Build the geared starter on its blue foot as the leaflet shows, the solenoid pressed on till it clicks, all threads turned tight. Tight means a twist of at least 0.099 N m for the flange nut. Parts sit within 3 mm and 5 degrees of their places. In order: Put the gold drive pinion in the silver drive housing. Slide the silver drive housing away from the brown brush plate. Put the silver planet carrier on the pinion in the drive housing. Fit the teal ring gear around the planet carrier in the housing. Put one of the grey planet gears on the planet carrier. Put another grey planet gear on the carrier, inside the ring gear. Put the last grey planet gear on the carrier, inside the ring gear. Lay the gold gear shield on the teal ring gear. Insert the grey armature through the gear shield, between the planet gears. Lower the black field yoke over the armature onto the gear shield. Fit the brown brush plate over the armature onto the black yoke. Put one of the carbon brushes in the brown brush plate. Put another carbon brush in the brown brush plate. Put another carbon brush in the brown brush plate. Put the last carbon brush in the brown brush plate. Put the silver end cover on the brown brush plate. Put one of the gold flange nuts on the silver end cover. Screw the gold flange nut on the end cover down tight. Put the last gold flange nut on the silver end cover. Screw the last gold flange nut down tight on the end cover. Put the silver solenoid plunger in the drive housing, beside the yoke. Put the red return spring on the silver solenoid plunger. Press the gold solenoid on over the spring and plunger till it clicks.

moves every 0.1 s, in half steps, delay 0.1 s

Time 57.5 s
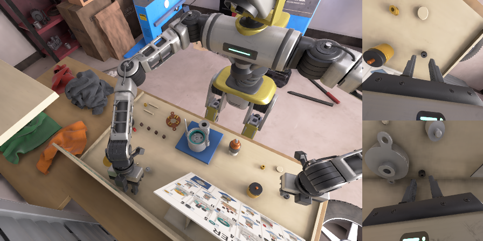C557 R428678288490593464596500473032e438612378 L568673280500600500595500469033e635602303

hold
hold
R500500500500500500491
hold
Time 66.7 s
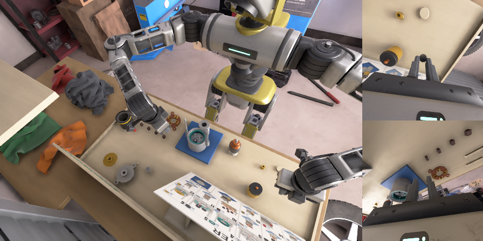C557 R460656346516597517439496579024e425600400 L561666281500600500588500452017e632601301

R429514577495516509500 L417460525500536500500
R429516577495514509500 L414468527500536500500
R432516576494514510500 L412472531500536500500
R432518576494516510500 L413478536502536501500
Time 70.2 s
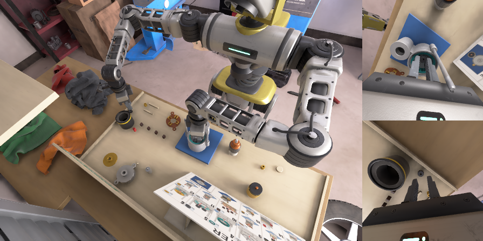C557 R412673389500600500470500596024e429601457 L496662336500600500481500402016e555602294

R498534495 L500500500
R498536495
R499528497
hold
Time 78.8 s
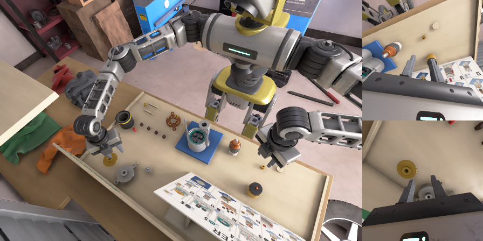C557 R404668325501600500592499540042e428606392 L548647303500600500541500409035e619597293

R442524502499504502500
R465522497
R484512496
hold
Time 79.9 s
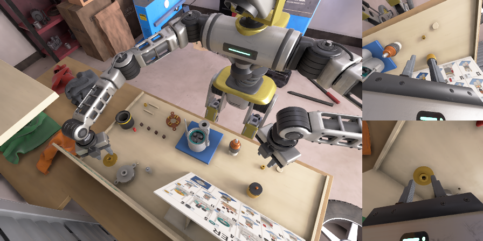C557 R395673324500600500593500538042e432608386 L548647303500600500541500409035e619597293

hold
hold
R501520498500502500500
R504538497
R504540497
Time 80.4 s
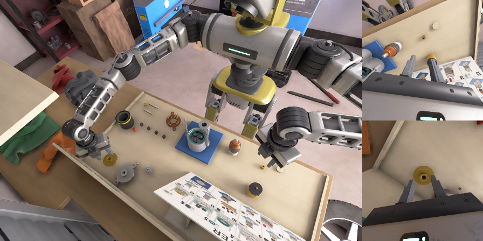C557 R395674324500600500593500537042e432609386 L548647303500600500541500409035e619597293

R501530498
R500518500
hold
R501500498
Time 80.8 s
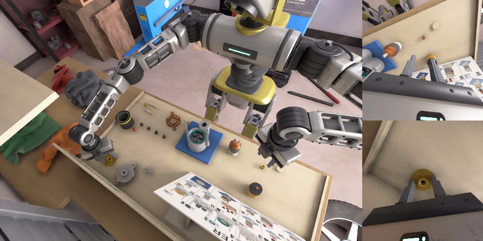C557 R396681324500600500593500537042e434613384 L548647303500600500541500409035e619597293

R501500498500500500488
R500500500
hold
hold
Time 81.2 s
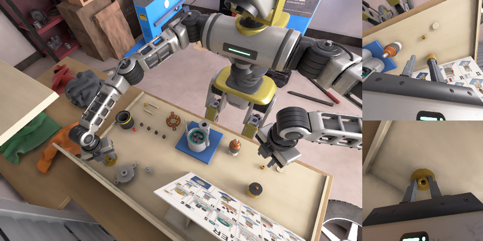C557 R396681324500600500593500537030e434613384 L548647303500600500541500409035e619597293

R500500500500500500482
hold
R503496499
R508474498
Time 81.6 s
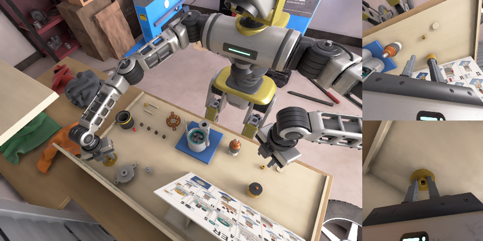C557 R396681324500600500593500537024e434613384 L548647303500600500541500409035e619597293

R516450495
R540434490500498500500e479462525 L500500500
R567432487e479460525
R583434487e484466521
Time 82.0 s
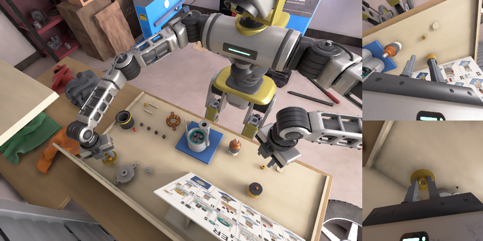C557 R402670322499600500593501538024e430606389 L548647303500600500541500409035e619597293

R591440489e489472515
R595448489501498498500
R598454489
R602458491
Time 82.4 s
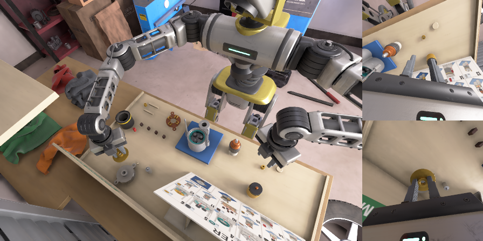C557 R420659320499600500592501539024e428601392 L548647303500600500541500409035e619597293

R604462494
R604468499500498500500
R605472501e510482483
R607476505
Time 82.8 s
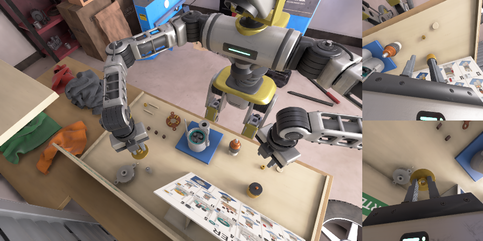C557 R442650319499600500592501539024e429599390 L548647303500600500541500409035e619597293

R607482510501498498500
R606490516
R605498522
R604506531
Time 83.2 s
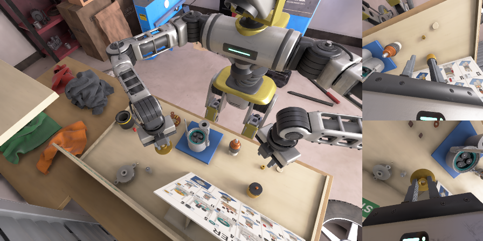C557 R469646321499600500591501540024e433596383 L548647303500600500541500409035e619597293

R598516539e514502478
R582528546e512506484
R566534551
R544530543
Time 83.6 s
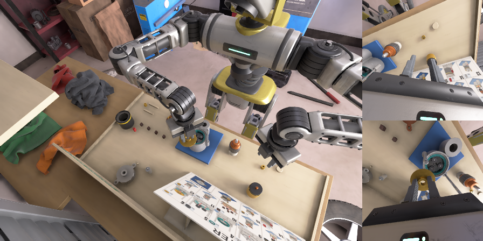C557 R488651330499600500592500540024e436598379 L548647303500600500541500409035e619597293

R525522530
R510512515
hold
hold
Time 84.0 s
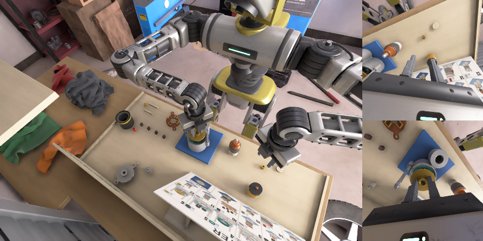C557 R493655336500600500592500540024e436600379 L548647303500600500541500409035e619597293

R498516499
R498532499
R500532500
R500522500
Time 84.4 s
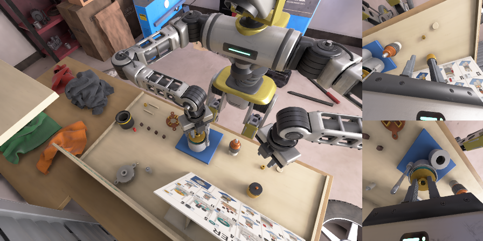C557 R493660336500600500592500540024e436603379 L548647303500600500541500409035e619597293

R500512500
hold
hold
R500500500500498500510
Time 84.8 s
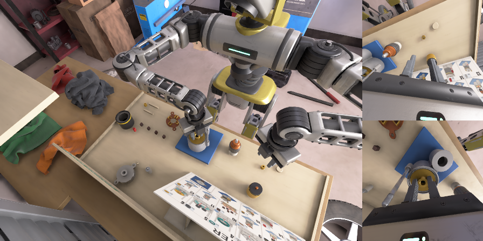C557 R493662336500600500592500540024e436604379 L548647303500600500541500409035e619597293

R500500500500498500507
hold
hold
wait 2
R500488500 L492500509
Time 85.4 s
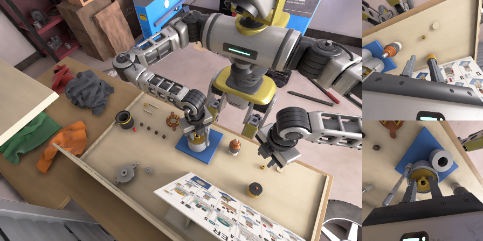C557 R493662336500600500591500541031e436604379 L548647303500600500541500409035e619597293

R501466498 L480502528500502500500
R496442495 L466500548500502500507
R486424492 L454498566500502500500e426488477
R472416489 L446500571500504500507e412488476
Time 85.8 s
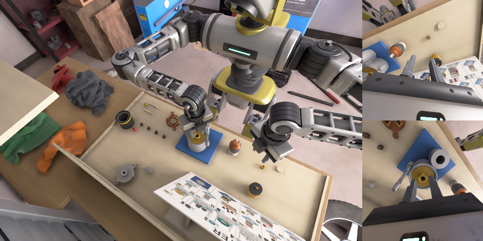C557 R492652335500600500591500541031e435598380 L542647311500600500540500408042e609596289

R457416487 L445500565502504501500e411492482
R436430492500502500513 L454502554
R417450504 L468502537500502500500
R409474515500502500517 L481500521
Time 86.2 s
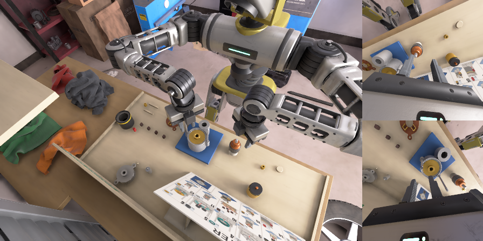C557 R481636333500600500591500541044e431591387 L532647324500600500538500408044e592594287

R406500525e463504573
R406520532500500500513e468508578 L497500501
R410530537
R413536541499502502513 L500500500
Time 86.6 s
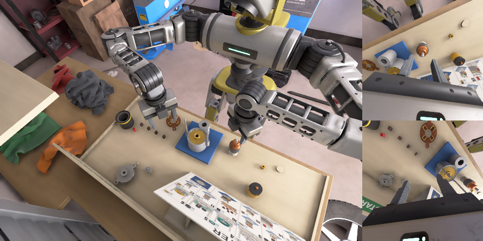C557 R460637339501600500592500540070e424593403 L530648326500600500538500407044e590595286

R416540543
R420544545502502501507
R421546547
R422546548
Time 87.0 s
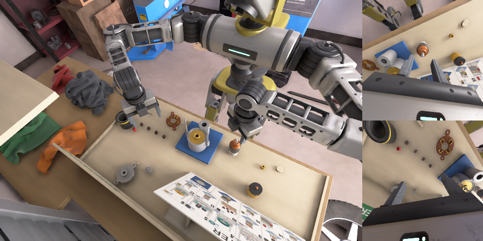C557 R442646349500600500592500539090e421599419 L530647326500600500538500407044e590595287

R422546548
R422544548499502502500e503506564
R422540550
R422534548
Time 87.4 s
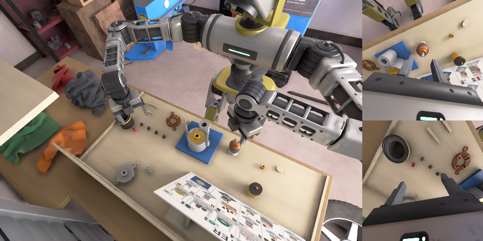C557 R425655360500600500592500538090e422601433 L530647326500600500538500407044e590594286

R427526544
R439514535500502500500
R456506526
R473502515
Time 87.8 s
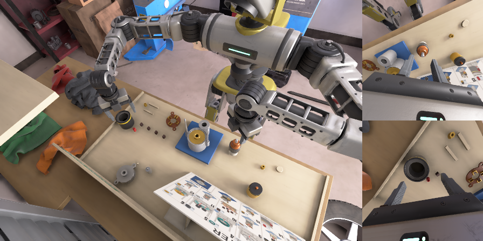C557 R412660368500600500593500538090e423602439 L530647326500600500538500407044e590595286

R488500505
hold
hold
L500520500
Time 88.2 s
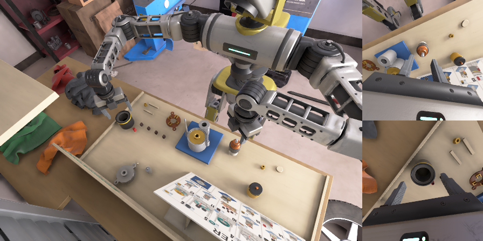C557 R408660370500600500593500537090e423602440 L530647326500600500538500407044e590594286

L500542500
L500552500
L500552500
L500542500
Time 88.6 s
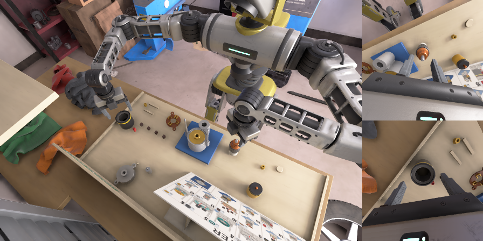C557 R408660370500600500593500537090e423602440 L530656326500600500538500407044e590600286

L500530500
L500516500
hold
hold
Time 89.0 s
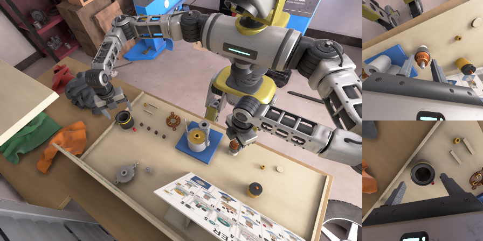C557 R408660370500600500593500537090e423602440 L530662326500600500538500407044e590603286

L500500500500500500487
hold
hold
hold
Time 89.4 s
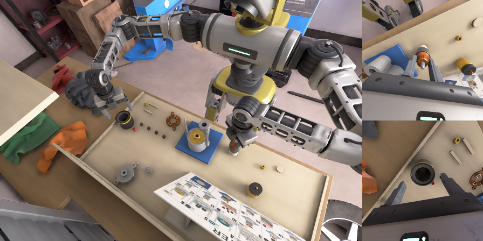C557 R408660370500600500593500537090e423602440 L530662326500600500538500407031e590603286

L500500500500500500482
hold
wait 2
L500496500
L498480499
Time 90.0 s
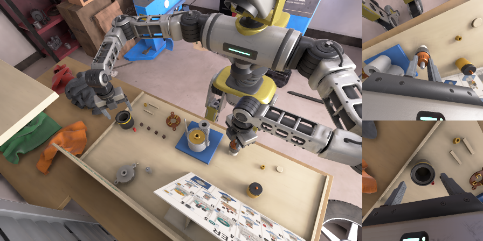C557 R408660370500600500593500537090e423602440 L530662326500600500538500407025e590603286

L497460501
L496446503
L492436507e488460500
L473430519e460456503
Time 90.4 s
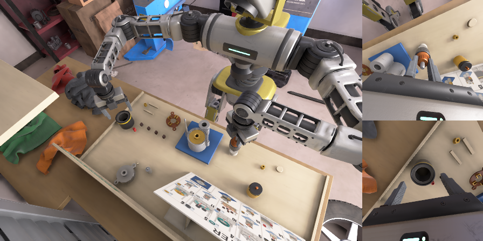C557 R408660370500600500593500537090e423602440 L530655326500600500538500407025e590599286

L451430534500498500500e431460505
L434438543e414460511
L429450545500498500500e410464518
L420460540500496500500e411472524
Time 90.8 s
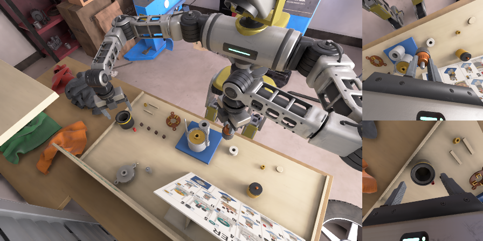C557 R408660370500600500593500537090e423602440 L520641332500600500538500408025e576590288

L413470529e414478530
L414486511501498503500
L423498494
L445504483
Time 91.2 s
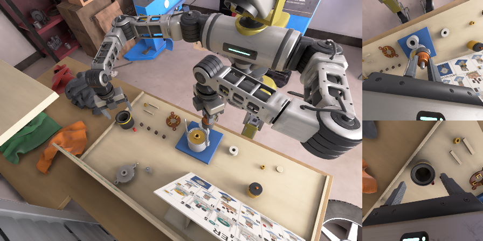C557 R408661370500600500593500537090e423602440 L500635338500600501541500409025e556586295

L467504481
L485502489
L496500495
hold
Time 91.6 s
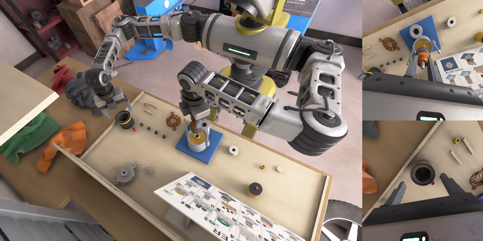C557 R408660370500600500593500537090e423602440 L493636336500600501540501409025e553587296

hold
hold
L502508501
L502516501
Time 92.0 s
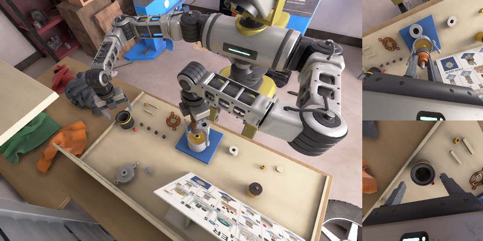C557 R408660370500600500593500537090e423602440 L493636336500600500540501409025e553587296

L502518501
L500514500
L500508500
hold
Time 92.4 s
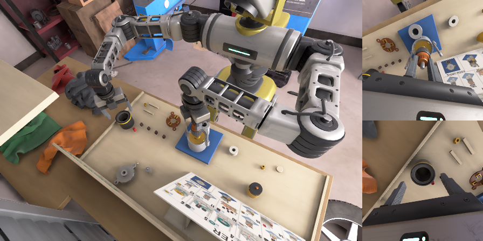C557 R408660370500600500593500537090e423602440 L493641336500600500541501409025e554589295

hold
hold
L500510500
L500522500
L500524500
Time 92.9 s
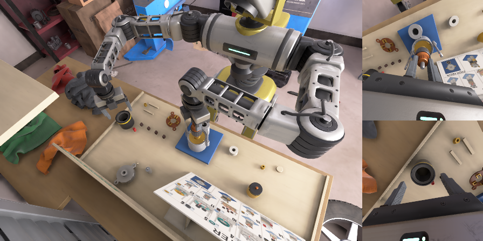C557 R408660370500600500593500537090e423602440 L493643336500600500540501409025e553591295

L500516500
hold
L502500501
hold
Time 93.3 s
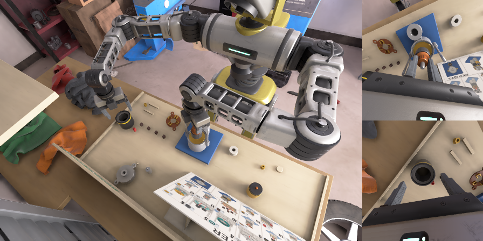C557 R408660370500600500593500537090e423602440 L493646336500600500541501409025e553592295

hold
R500516500 L500500500500498500510
R501534503 L500500500500498500509
R501542503
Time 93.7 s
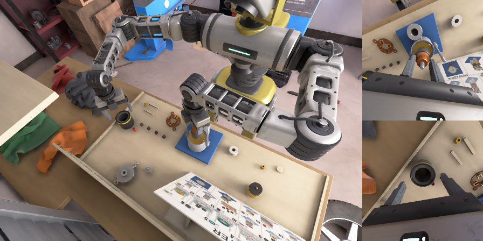C557 R408664370500600500593500537090e423603440 L494646336499600500541501409034e554592295

R499542502 L500496500
R500534500 L500478500
R500524500500500500488 L503458499
L514444496
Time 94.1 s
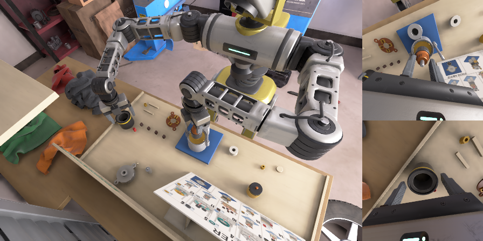C557 R408671370500600500593500537090e423604440 L494643336499600500541501409034e554591295

R500502500500500500474 L526440490
R501500498 L554460478
L577484465499500497497
L587510459501490498497
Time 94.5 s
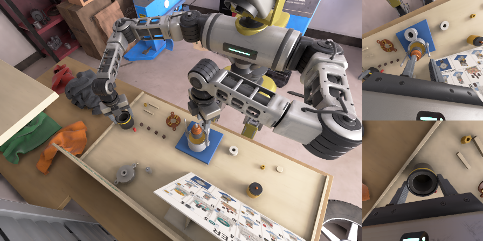C557 R408672370500600500593500537071e423605440 L505632331500600500541500409031e564586291

L585528458500478500500e597516474
L583542459500470500500e594518484
R501496498 L577550461501470498500
R506476497 L573558463501470498500
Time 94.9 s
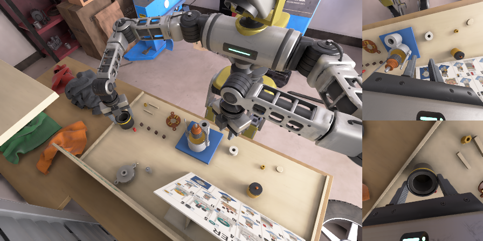C557 R408672370500600500593500537071e423605440 L523641322500600501558501419031e586591287

R513452493 L571562464498470499497
R530432483e497478496 L569564467498470499500
R552422472500498500500 L568564469500470500500
R565422466 L568566469500470500500
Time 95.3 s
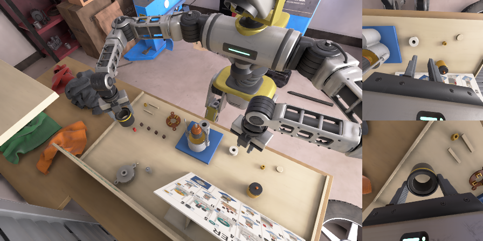C557 R413662367500600500593500537071e423602439 L536653315500600500573500432028e600597287

R571428464 L567568471500470500500
R575434464 L560562474500472500500
R577436465500498500500 L554554478500476500500
R578440463 L543540485500482500500
